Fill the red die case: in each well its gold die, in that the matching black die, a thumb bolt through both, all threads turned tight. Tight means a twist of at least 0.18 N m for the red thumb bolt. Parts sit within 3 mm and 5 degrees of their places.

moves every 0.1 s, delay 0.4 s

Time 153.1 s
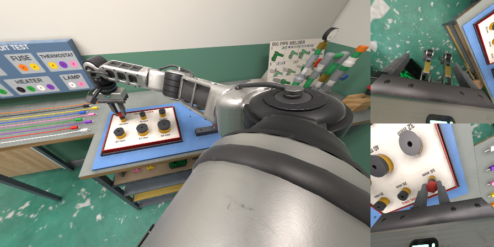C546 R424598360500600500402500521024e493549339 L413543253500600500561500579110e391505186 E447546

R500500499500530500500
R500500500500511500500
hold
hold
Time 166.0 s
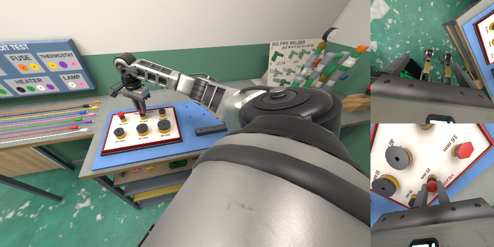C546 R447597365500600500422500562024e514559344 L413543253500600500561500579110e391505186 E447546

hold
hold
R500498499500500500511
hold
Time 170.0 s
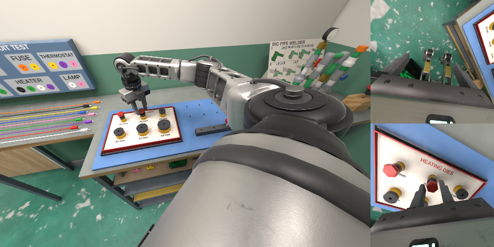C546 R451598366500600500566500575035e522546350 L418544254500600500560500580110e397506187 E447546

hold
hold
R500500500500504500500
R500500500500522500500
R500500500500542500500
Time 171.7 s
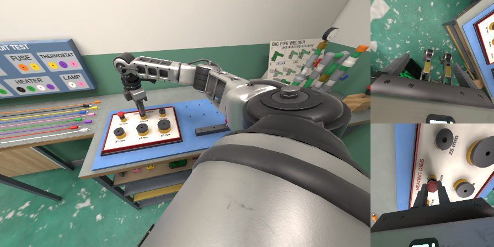C546 R451598366500600500555500416024e521549350 L418544254500600500560500580110e397506187 E447546

R501500500500553500500e500508498
R500500500500553500500
R500500499500553500500
R500500499500553500500
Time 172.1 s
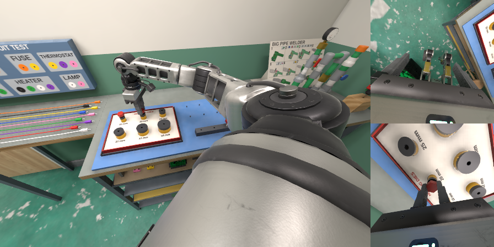C546 R451599366500600500468500405024e521551349 L418544254500600500560500580110e397506187 E447546

R500500499500553500500
R500500499500553500500
R500500499500553500500
R500500499500553500500
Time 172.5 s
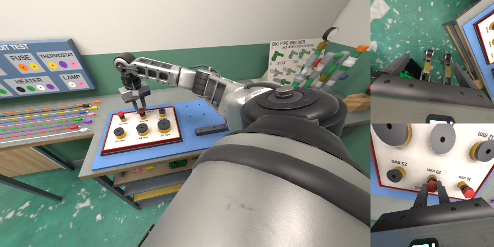C546 R451598366500600500410500457024e520554348 L418544254500600500560500580110e397506187 E447546

R500500499500553500500
R500500499500553500500
R500500499500553500500
R500500499500550500500
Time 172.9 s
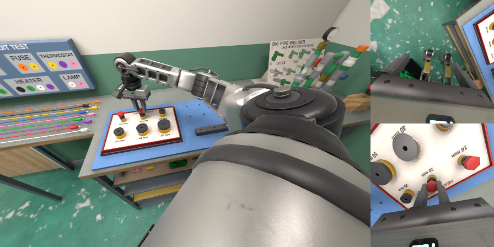C546 R451598366500600500406500535024e520556347 L418544254500600500560500580110e397506187 E447546

R500500499500531500500
R500500500500511500500
hold
hold
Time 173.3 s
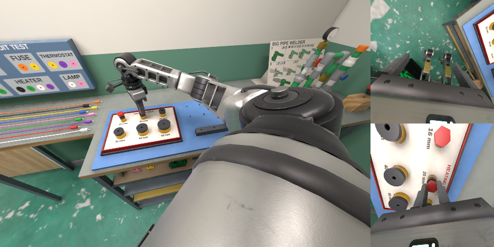C546 R451598366500600500451500587024e520558347 L418544254500600500560500580110e397506187 E447546

R500500500500500500511
hold
hold
R500500500
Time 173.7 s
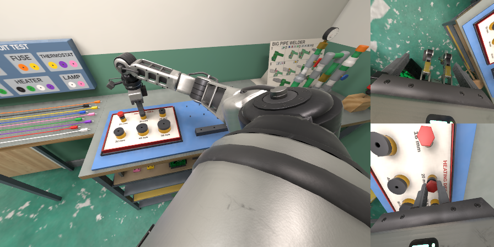C546 R451598366500600500468500595024e519559346 L418544254500600500560500580110e397506187 E447546

R500500500500488500500
R500500500500466500500
R500500500500452500500
R500500500500448500500
R500500500500447500500
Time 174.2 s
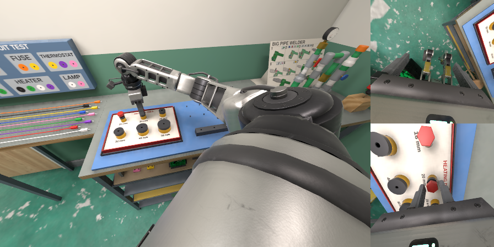C546 R451598366500600500468500595035e519559346 L418544254500600500560500580110e397506187 E447546

R500500500500447500500
R500500500500447500500
R500500500500446500500
R500500500500446500500
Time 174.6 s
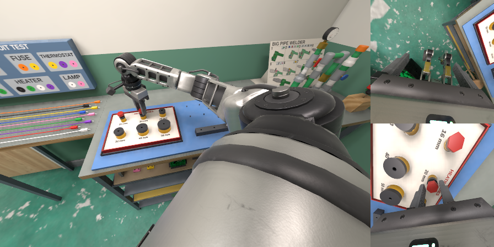C546 R451598366500600500413500549035e520556348 L418544254500600500560500580110e397506187 E447546

R500500500500447500500
R500500500500447500500
R500499500500447500500
R500500500500447500500
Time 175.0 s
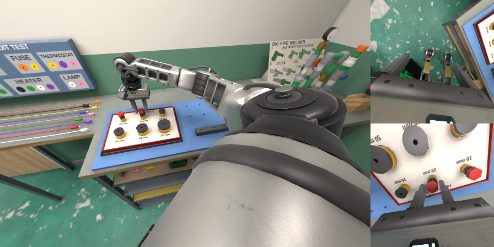C546 R451598366500600500404500471035e521553348 L418544254500600500560500580110e397506187 E447546

R500500500500447500500
R500500500500447500500
R500500500500447500500
R500500500499447500500
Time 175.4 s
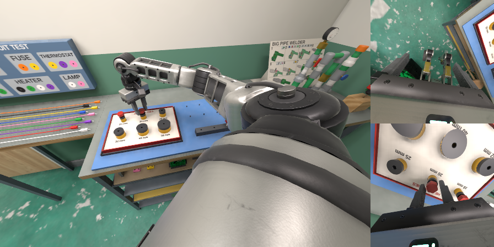C546 R451598366500600500455500411035e521551349 L418544254500600500560500580110e397506187 E447546

R500500500499447500500
R500500500500446500500
R500500500500446500500
R500500500500447500500
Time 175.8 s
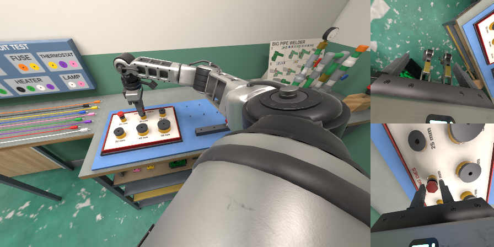C546 R451598366500600500523500403035e521550350 L418544254500600500560500580110e397506187 E447546

R500500501500447500500
R500500500500447500500
R500500500500447500500
R500500500500447500500
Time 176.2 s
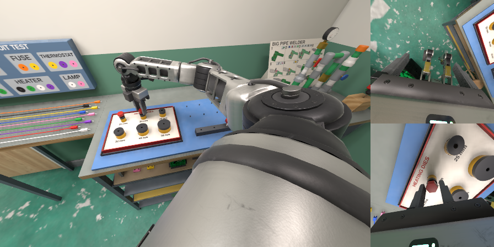C546 R451598366500600500591500459035e521548350 L418544254500600500560500580110e397506187 E447546

R500500500500447500500
R500500500500459500500
R500500500500480500500
hold
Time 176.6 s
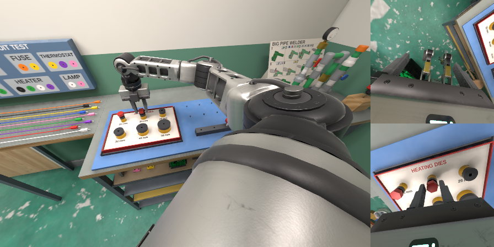C546 R451599366500600500593500537035e522547350 L418544254500600500560500580110e397506187 E447546

hold
R500500500500500500465
hold
hold
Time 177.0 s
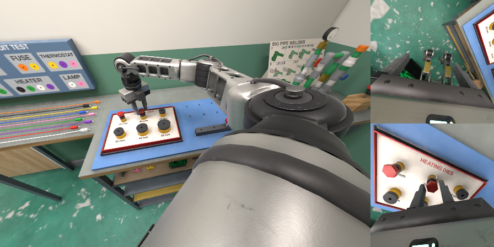C546 R451598366500600500566500576035e522546351 L418544254500600500560500580110e397506187 E447546

hold
R500500500500504500500
R500500500500523500500
R500500500500543500500
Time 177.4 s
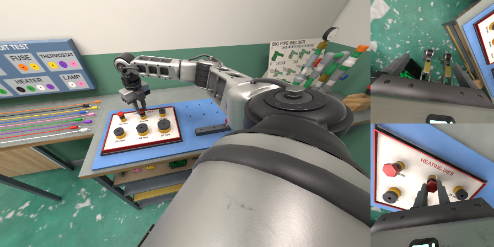C546 R451598366500600500565500576024e522546351 L418544254500600500560500580110e397506187 E447546

R500500500500551500500
R500500500500553500500
R500500500500553500500
R500500500500553500500
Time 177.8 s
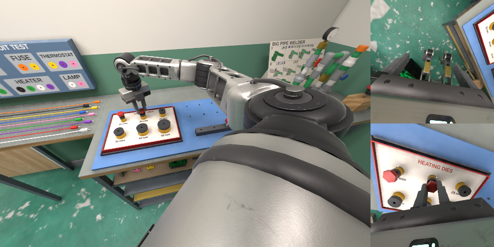C546 R451598366500600500587500550024e522546350 L418544254500600500560500580110e397506187 E447546

R500500500500553500500
R500500500500553500500
R500500500500554500500
R500500500500554500500
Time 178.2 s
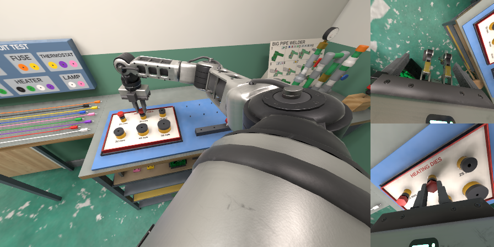C546 R451598366500600500596500473024e521548350 L418544254500600500560500580110e397506187 E447546

R500500500500553500500
R500500500500553500500e500506498
R500500500500553500500
R500500500500553500500
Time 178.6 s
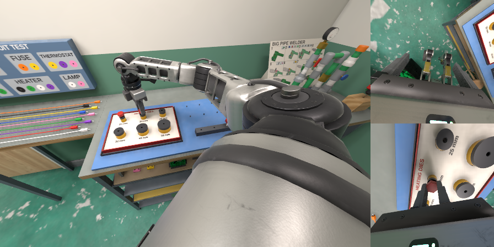C546 R451599366500600500546500411024e521549350 L418544254500600500560500580110e397506187 E447546

R500500500500553500500
R500500500500553500500
R500500500500554500500
R500500499500554500500
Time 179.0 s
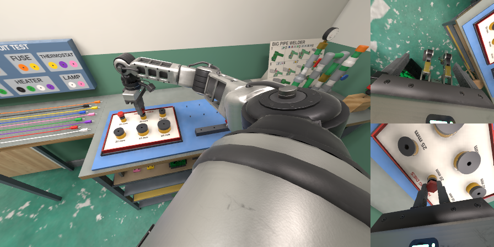C546 R451599366500600500469500405024e521551349 L418544254500600500560500580110e397506187 E447546

R500500499500553500500
R500500499500553500500
R500500499501553500500
R500500499500553500500
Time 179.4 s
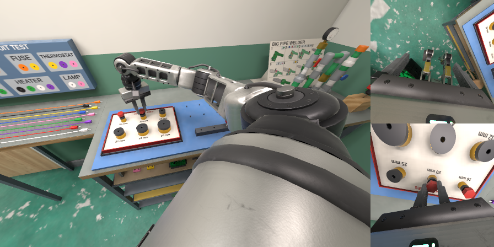C546 R451599366500600500410500457024e520553348 L418544254500600500560500580110e397506187 E447546

R500500499500553500500e497510496
R500500499500553500500
R500500499500553500500
R500500500500550500500
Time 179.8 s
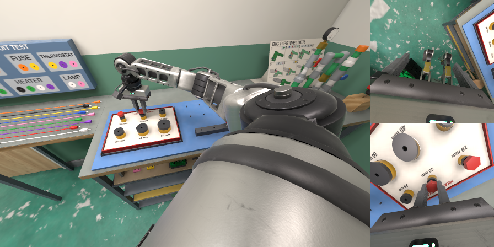C546 R451599366500600500403500526024e520555348 L418544254500600500560500580110e397506187 E447546

R500500500500531500500
R500500500500511500500
hold
hold
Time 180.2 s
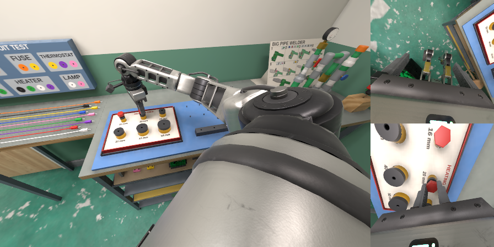C546 R451599366500600500459500591024e519559346 L418544254500600500560500580110e397506187 E447546

R500500500500500500511
hold
hold
hold
R500500500500496500500
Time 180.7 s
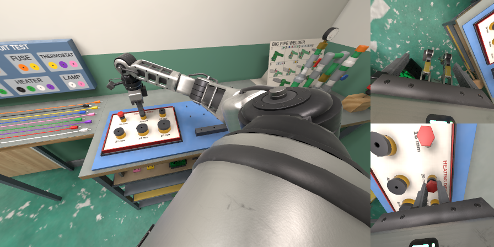C546 R451599366500600500468500595024e519559346 L418544254500600500560500580110e397506187 E447546

R500500500500477500500
R500500500500458500500
R500500500500449500500
R500500500500447500500
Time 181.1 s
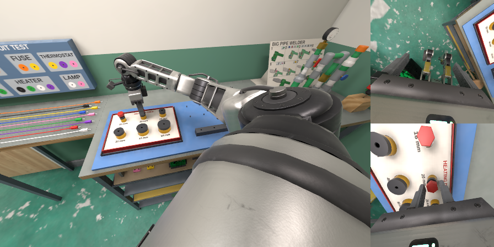C546 R451599366500600500467500594035e519559346 L418544254500600500560500580110e397506187 E447546

R500500500500447500500
R500499500500447500500
R500499500500447500500
R500500500500447500500
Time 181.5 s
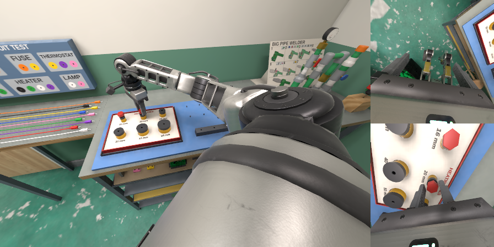C546 R451599366500600500424500565035e520557347 L418544254500600500560500580110e397506187 E447546

R500500500500447500500
R500500500500446500500
R500500500500446500500
R500500500500447500500
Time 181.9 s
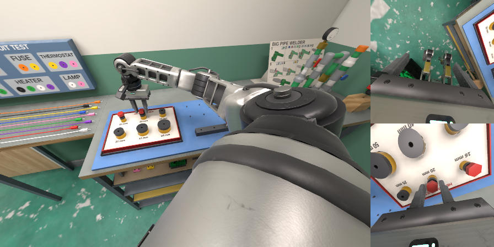C546 R451599366500600500402500481035e520554348 L418544254500600500560500580110e397506187 E447546

R500500500500447500500
R500500500500447500500
R500500500499447500500
R500500500499447500500
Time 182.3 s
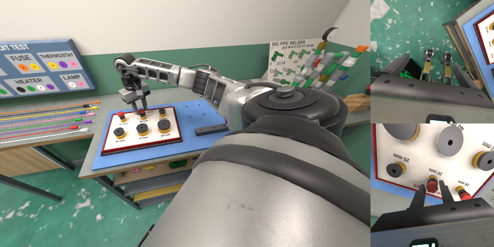C546 R451599366500600500438500421035e521552349 L418544254500600500560500580110e397506187 E447546

R500500500500447500500
R500500500500447500500
R500500500500447500500
R500500500500447500500
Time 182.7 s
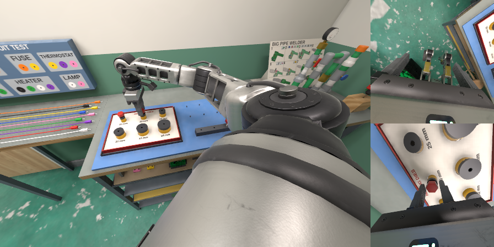C546 R451599366500600500513500401035e521550349 L418544254500600500560500580110e397506187 E447546

R500500500500446500500
R500500500500446500500
R500500500500447500500
R500500500500447500500
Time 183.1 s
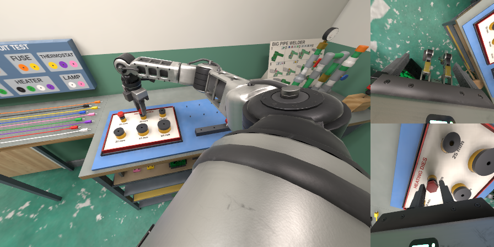C546 R451599366500600500581500441035e521549350 L418544254500600500560500580110e397506187 E447546

R500500500500447500500
R500500500500451500500
R500499500500469500500
R500500500
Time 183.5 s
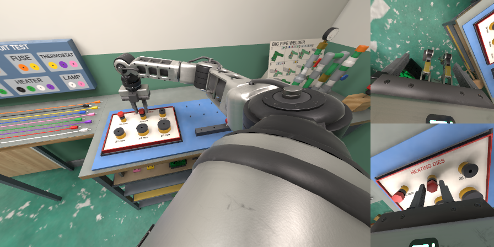C546 R451599366500600500596500527035e522547350 L418544254500600500560500580110e397506187 E447546

hold
hold
R500500500500500500465
hold
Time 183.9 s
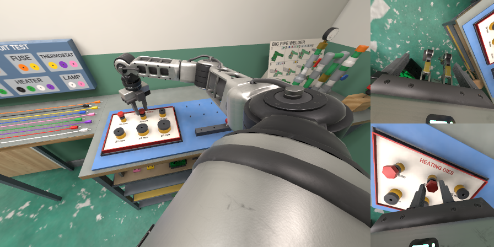C546 R451599366500600500567500575035e522546350 L418544254500600500560500580110e397506187 E447546

hold
hold
R500500500500504500500
R500500500500522500500
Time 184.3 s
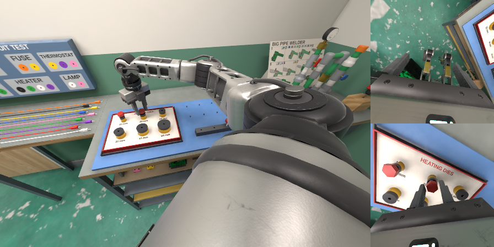C546 R451599366500600500566500575024e522546350 L418544254500600500560500580110e397506187 E447546

R500500500500542500500
R500500500500552500500
R500500500500553500500
R500500500500553500500
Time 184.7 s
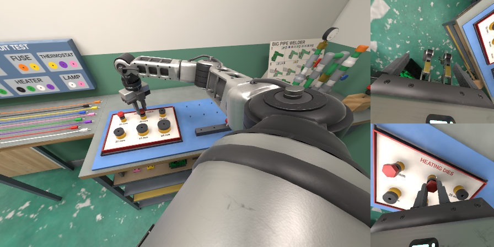C546 R451599366500600500571500571024e522546350 L418544254500600500560500580110e397506187 E447546

R500500500500553500500
R500500500500553500500
R500500500500553500500
R500500500500554500500
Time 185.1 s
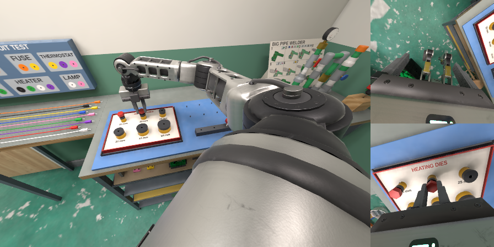C546 R451599366500600500600500503024e521548350 L418544254500600500560500580110e397506187 E447546

R500500500500554500500
R500500500500553500500
R501500500500553500500
R501500500500553500500
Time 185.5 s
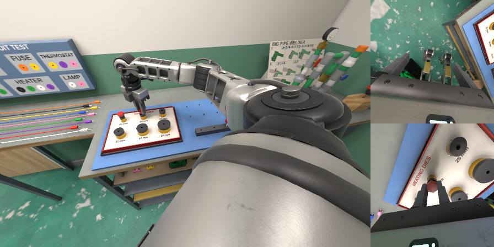C546 R451599366500600500571500430024e521549350 L418544254500600500560500580110e397506187 E447546

R500500500500553500500
R500500500500553500500
R501500500500553500500
R501500499500554500500e500508498
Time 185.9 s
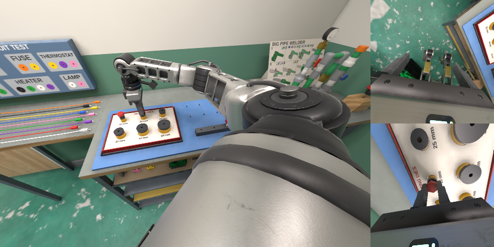C546 R451599366500600500498500400024e521551349 L418544254500600500560500580110e397506187 E447546

R500500499500554500500
R500500499500553500500
R500500499500553500500
R500500499500553500500
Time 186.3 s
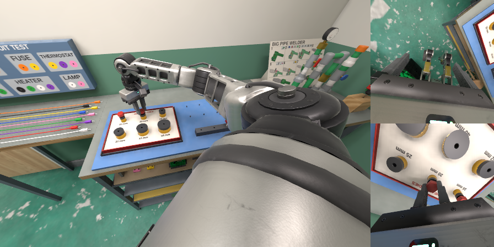C546 R451599366500600500427500432024e521553349 L418544254500600500560500580110e397506187 E447546

R500500499500553500500
R500500499500553500500
R500500499500553500500
R500500499500553499500
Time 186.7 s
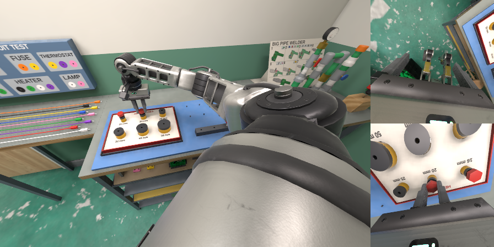C546 R451599366500600500400500506024e520555348 L418544254500600500560500580110e397506187 E447546

R500500499500550499500
R500500499500531500500
R500500500500511500500
hold
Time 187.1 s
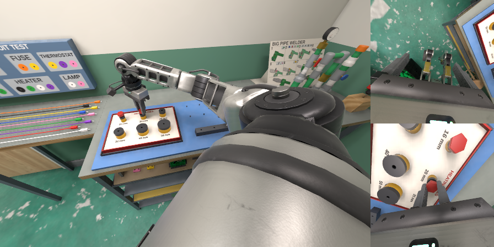C546 R451599366500600500435500576024e520557347 L418544254500600500560500580110e397506187 E447546

hold
R500500500500499500511
hold
hold
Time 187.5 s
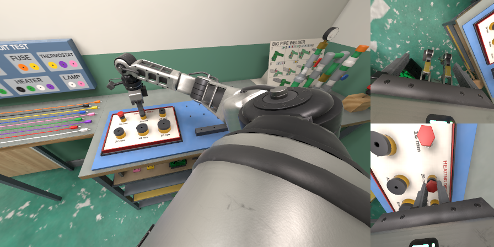C546 R451599366500600500468500595024e520558346 L418544254500600500560500580110e397506187 E447546

hold
R500500500500497500500
R500500500500478500500
R500500500500458500500
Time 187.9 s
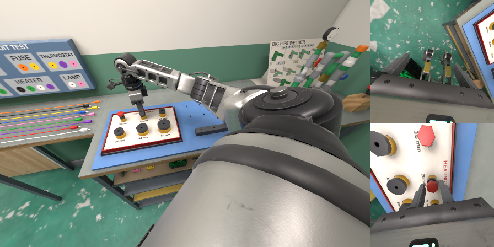C546 R451599366500600500467500594035e520558347 L418544254500600500560500580110e397506187 E447546

R500499500500449500500
R500500500500447500500
R500500500500447500500
R500500500500447500500
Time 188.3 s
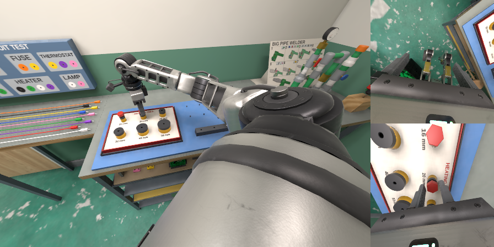C546 R451599366500600500439500579035e520557347 L418544254500600500560500580110e397506187 E447546

R500500500500446500500
R500500500500446500500
R500500500500447500500
R500500500500447500500
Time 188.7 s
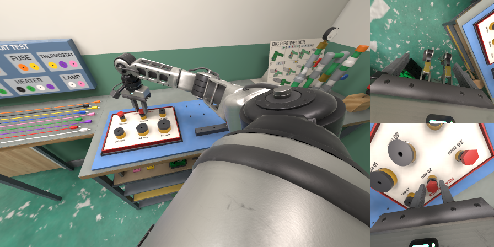C546 R451599366500600500401500511035e520555348 L418544254500600500560500580110e397506187 E447546

R500500500500447500500
R500500500500447500500
R500500500500447500500
R500500500500447500500
